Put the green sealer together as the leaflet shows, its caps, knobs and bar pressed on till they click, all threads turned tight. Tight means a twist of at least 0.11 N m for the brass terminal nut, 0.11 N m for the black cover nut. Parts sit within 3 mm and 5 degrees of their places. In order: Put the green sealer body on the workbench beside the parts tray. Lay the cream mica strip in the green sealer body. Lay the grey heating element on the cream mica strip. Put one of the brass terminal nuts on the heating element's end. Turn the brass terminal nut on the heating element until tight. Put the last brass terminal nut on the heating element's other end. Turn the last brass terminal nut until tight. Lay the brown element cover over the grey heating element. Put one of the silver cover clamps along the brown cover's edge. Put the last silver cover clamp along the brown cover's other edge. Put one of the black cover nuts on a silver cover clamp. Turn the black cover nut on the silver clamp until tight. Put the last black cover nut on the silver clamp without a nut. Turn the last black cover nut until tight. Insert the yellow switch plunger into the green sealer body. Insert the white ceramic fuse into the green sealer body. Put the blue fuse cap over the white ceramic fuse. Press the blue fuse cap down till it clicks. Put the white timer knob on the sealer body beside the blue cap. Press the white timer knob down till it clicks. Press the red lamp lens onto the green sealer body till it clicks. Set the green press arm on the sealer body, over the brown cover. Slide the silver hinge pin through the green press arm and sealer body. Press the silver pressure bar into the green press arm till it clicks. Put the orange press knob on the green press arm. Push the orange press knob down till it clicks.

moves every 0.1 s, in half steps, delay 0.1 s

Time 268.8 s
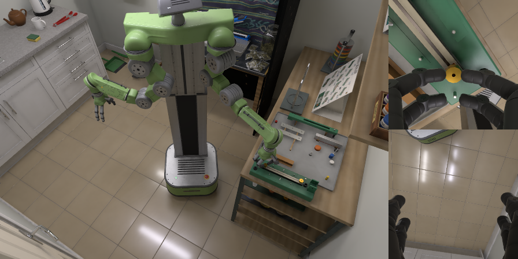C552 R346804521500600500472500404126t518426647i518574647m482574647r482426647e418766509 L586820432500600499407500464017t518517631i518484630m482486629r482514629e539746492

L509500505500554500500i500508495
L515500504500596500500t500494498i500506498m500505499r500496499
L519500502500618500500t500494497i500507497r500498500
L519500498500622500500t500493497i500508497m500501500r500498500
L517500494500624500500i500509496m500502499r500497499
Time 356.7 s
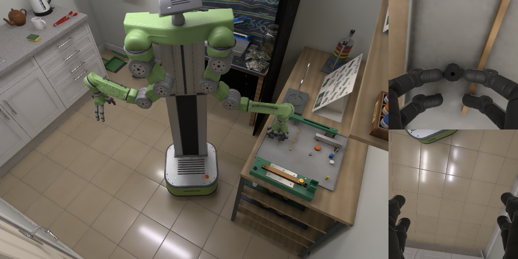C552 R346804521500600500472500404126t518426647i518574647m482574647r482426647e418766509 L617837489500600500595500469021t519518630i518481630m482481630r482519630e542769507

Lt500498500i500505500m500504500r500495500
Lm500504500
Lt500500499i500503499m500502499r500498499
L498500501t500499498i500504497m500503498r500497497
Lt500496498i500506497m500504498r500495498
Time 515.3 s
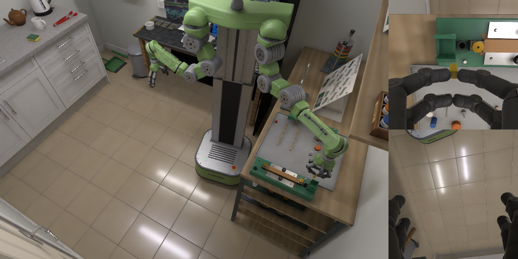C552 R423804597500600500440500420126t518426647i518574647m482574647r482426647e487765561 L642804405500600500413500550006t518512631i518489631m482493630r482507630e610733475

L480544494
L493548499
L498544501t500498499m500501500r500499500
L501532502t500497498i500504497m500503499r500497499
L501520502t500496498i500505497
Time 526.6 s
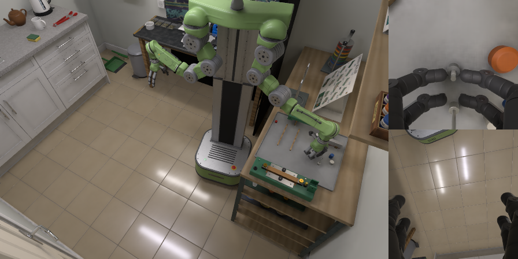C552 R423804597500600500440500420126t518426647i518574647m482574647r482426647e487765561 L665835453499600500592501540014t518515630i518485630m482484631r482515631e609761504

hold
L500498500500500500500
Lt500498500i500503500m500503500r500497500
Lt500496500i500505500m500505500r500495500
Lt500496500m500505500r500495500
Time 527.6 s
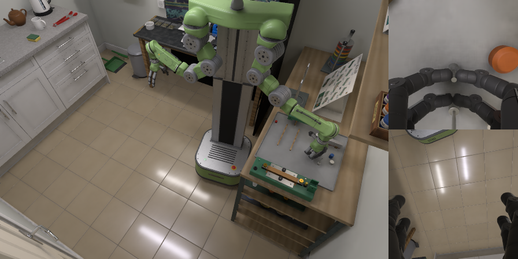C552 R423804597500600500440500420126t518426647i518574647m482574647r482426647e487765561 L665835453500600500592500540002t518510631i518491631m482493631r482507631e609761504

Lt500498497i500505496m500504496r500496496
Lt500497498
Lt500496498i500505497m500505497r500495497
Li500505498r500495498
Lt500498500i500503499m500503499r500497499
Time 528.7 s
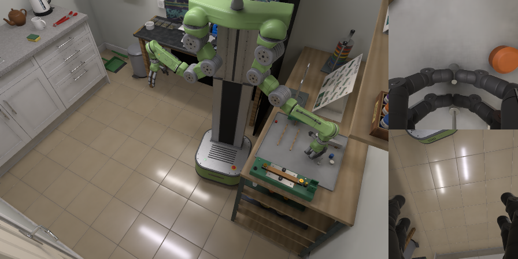C552 R423804597500600500440500420126t518426647i518574647m482574647r482426647e487765561 L665835453500600500592500540001t518509630i518492630m482493630r482506630e609761504

hold
hold
L500496500
L500490500
L500482500
L496472500500502500500
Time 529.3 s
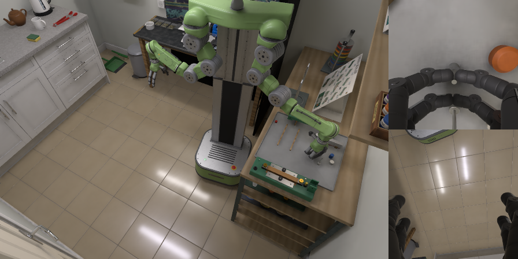C552 R424804597500600500440500420126t518426647i518574647m482574647r482426647e487765561 L665834452500600500592500540001t518509630i518492630m482493630r482506630e609761504

L489464496500504500500
L472464489500508500500
L452466479500512500500t500499499i500502499m500504498r500496498
L426470467500518500500t500498499i500503499
L406474457500524500500m500505498r500495498
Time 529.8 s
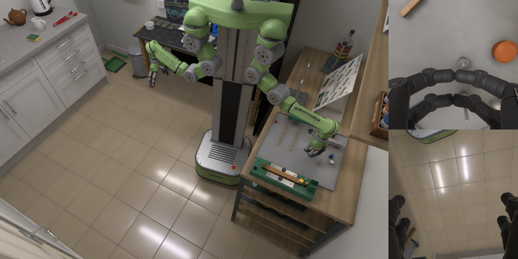C552 R424804597500600500440500420126t518426647i518574647m482574647r482426647e487765561 L657825449500600500594500533000t518508630i518494629m482494630r482506630e604758506

L392474450501528502500t500497499i500504498m500505497r500495497
L384472447501530502500i500504498m500506497r500494497
L379472447499530503500i500505498
L376474451499532503500t500499500i500502500m500503499r500497499
L374472454501532502500
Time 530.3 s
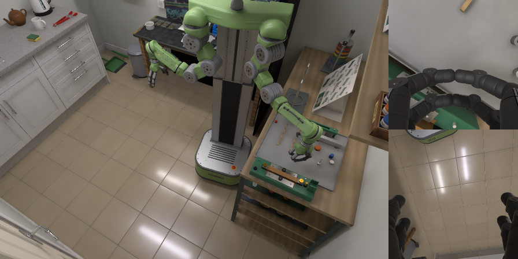C552 R423804597500600500440500420126t518426647i518574647m482574647r482426647e487765561 L625818435501600500600499505000t518508630i518495630m482494630r482506630e595756505

L410478470501522502500i500501499
Lr500497498
L496500500499502503500m500503498
Li500502499
hold
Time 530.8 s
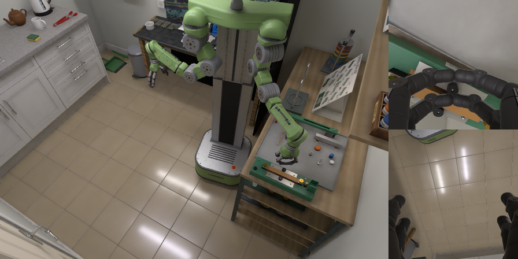C552 R423804597500600500440500420126t518426647i518574647m482574647r482426647e487765561 L614815431500600500600500495000t518508630i518494630m482494631r482506631e593755504

hold
L501494502m500502498
L506490504500498500500r500498498
L518492509500496500500
L534498515500492500500
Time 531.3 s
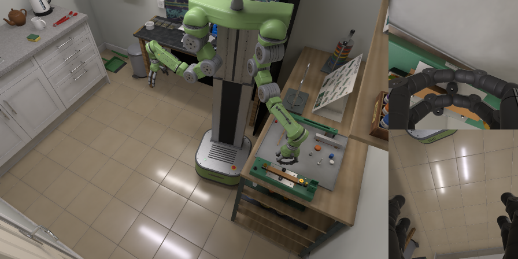C552 R423804597500600500440500420126t518426647i518574647m482574647r482426647e487765561 L615814431500600500600500496000t518508630i518494630m482493630r482506630e593754505

L555506522500486500500t500500499i500500499m500500499r500500499
L575516531500480500500t500501500i500498500m500497500r500503500
L592524538500476500500t500506501i500492501m500491501r500509501
L601530544499476498500t500503501i500495501m500495501r500506501
L607532546499474498500t500506501i500493501m500493501r500507501
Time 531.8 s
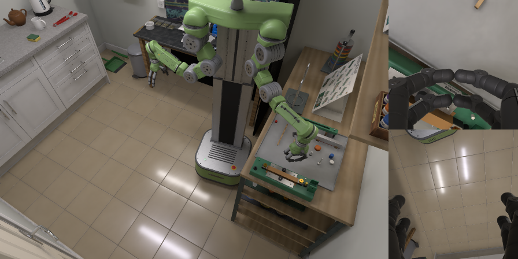C552 R423804597500600500440500420126t518426647i518574647m482574647r482426647e487765561 L632818438499600500599501512005t518511631i518490630m482488630r482511630e597756506

L608532545499472498500t500503500i500496500
L603530543500474500500m500497500
L594528539501476497500m500499500r500501500
L576524532501480497500i500499500
L556518524499486498500m500501500r500499500
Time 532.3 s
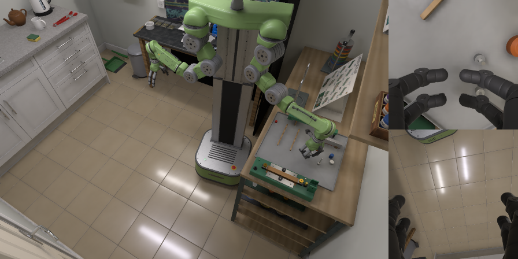C552 R423804597500600500440500420126t518426647i518574647m482574647r482426647e487765561 L658826449499600500594500534013t518515631i518485631m482484631r482516631e606758505

L536512516499490498500
L520508508
L506504504
L501500502
hold
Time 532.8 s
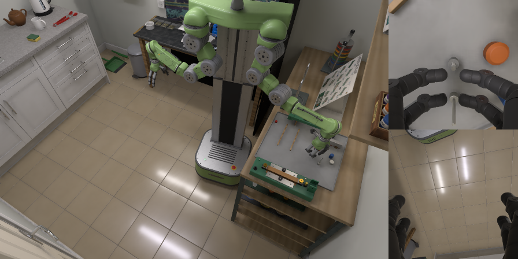C552 R423804597500600500440500420126t518426647i518574647m482574647r482426647e487765561 L665829452500600500592500539014t518515631i518485631m482485631r482515631e609759504

hold
L500504500
L500508500
L498516501
L498520501
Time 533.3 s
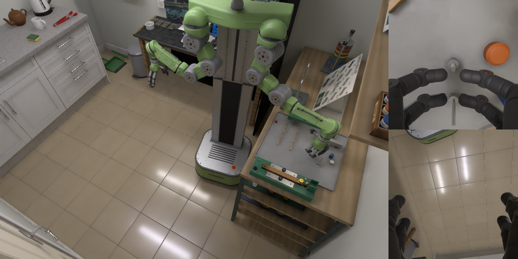C552 R423804597500600500440500420126t518426647i518574647m482574647r482426647e487765561 L665830452500600500592500539014t518515631i518485631m482485631r482515631e609759504

L499522503
L501518502
L501514502
L498510501
hold
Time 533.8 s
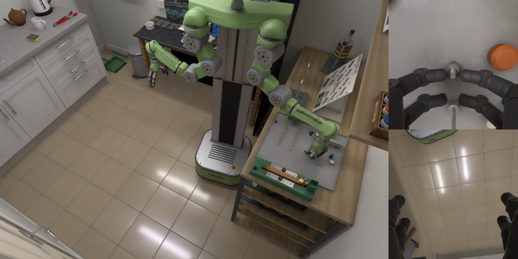C552 R423804597500600500440500420126t518426647i518574647m482574647r482426647e487765561 L665835452500600500592500539014t518515631i518485631m482485631r482515631e609761504

hold
L500498500t500497500i500503500m500503500r500497500
Lt500495500i500505500m500505500r500495500
Li500505500m500505500r500495500
Lt500496500i500505500m500505500r500495500
Lt500496500i500505500m500505500r500495500
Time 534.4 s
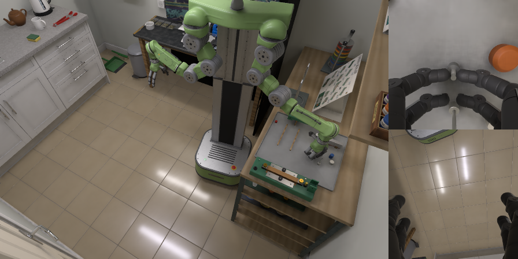C552 R423804597500600500440500420126t518426647i518574647m482574647r482426647e487765561 L665835452500600500592500539005t518510631i518489631m482489631r482511631e609761504

Lt500501500i500501500m500505500r500495500
Lt500500499i500502499m500501499r500499499
Lt500498498i500505497m500503498r500497498
Lt500495497i500507496m500505496r500495496
hold
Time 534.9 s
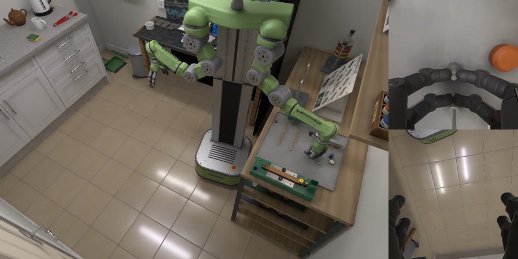C552 R423804597500600500440500420126t518426647i518574647m482574647r482426647e487765561 L665835452500600500592500539003t518510631i518491631m482493630r482507630e609761504

Lt500495497i500507496m500505497r500495497
hold
Lt500496498
hold
hold
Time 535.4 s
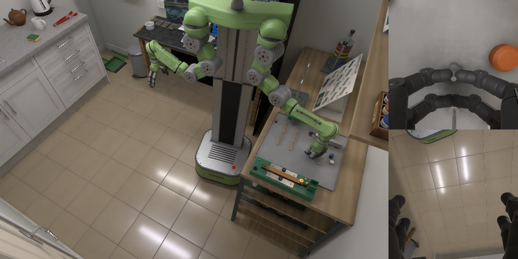C552 R423804597500600500440500420126t518426647i518574647m482574647r482426647e487765561 L665835452500600500592500539002t518509630i518491630m482494629r482506629e609761504

hold
L500498500
L500494500
L501490502
L499488503
L499486503
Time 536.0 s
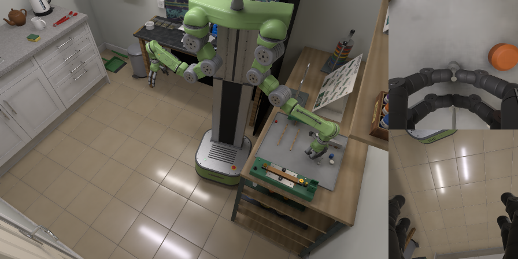C552 R423804597500600500440500420126t518426647i518574647m482574647r482426647e487765561 L665834452500600500592500539002t518509630i518491630m482494629r482506629e609761504

L498486501
L500486500
L500490500
L500494500
hold
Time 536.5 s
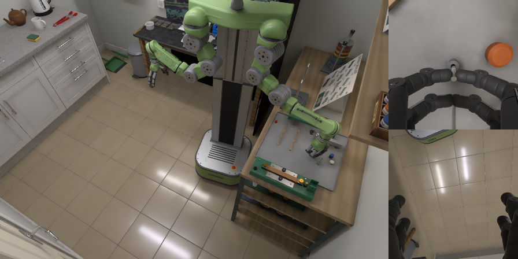C552 R423804597500600500440500420126t518426647i518574647m482574647r482426647e487765561 L665831452500600500592500539002t518509630i518491630m482494629r482506629e609760504

L499498503
L499498503
hold
hold
L497494499e501486497
L495486498e497484499
